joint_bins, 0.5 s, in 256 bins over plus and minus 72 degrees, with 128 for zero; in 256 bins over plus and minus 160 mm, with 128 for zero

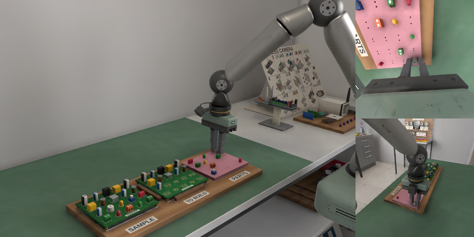R joints -24 28 12 108 -8 45 -50, 447 267 893, 0 0 -100, 100 0 0, 19. Torso joints 478. Camera -306 1200 1397, 67 -67 -32, -70 -72 3

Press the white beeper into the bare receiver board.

128 126 129 127 128 131 128 1 128
